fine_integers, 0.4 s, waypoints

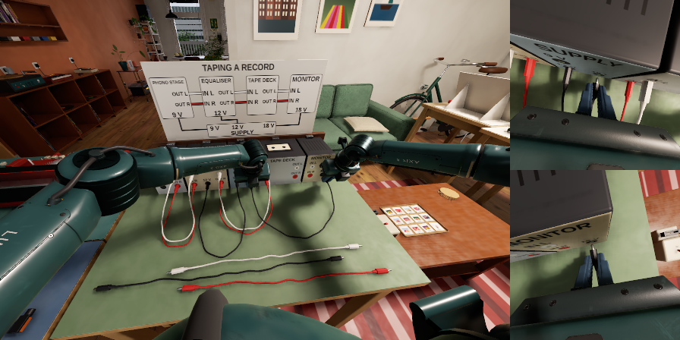R 539 -400 47, 43 -3 -90, -10 -99 -1, 11. L 574 -106 47, 42 -4 -91, -10 -100 0, 11. Base. Camera 114 -19 479, 77 -17 -62, -22 -98 0
53895,-39963,4682,30479,-1598,6937,1114,57371,-10646,4684,30431,-1528,6793,1083,0,0,0

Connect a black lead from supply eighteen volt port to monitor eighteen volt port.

54831,-40060,4691,30477,-1597,6942,0,58341,-10827,4698,30424,-1524,6801,0,5,-1,-2
